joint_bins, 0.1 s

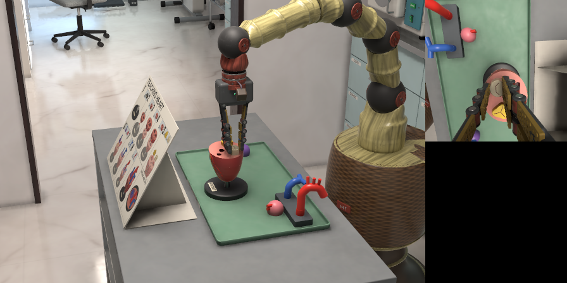R joints -1 17 32 50 2 80 115, 714 21 162, 1 3 -100, 91 -41 0, 23. Torso joints 24. Base. Camera 1688 1173 870, -56 -71 -42, -79 62 -1

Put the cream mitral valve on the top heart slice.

128 128 128 128 128 127 128 25 128 128 128 128
